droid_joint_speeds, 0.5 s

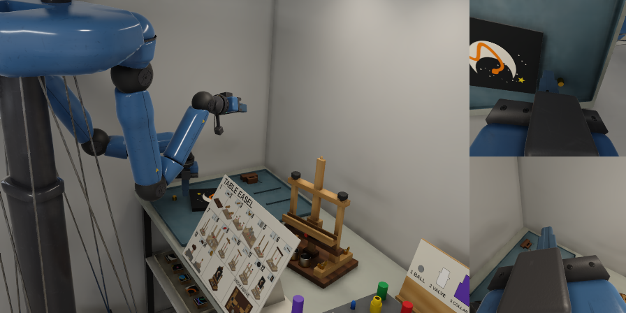R joints 8 2 137 0 -67 -21, 575 -281 399, 95 -12 -30, -1 -94 34, 0. L joints -41 23 71 -2 -94 -97, 458 -106 54, 3 3 -100, -66 75 1, 0. Torso joints 727. Base. Camera -897 -1140 943, 79 47 -40, 53 -85 3

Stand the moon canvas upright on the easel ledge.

[0.00, 0.24, -0.70, 0.01, -0.61, -0.40, 1.00, 0.00, 0.00, -0.03, 0.00, 0.03, 0.00, 1.00, 0.000, 0.000, 0.000, 0.000]
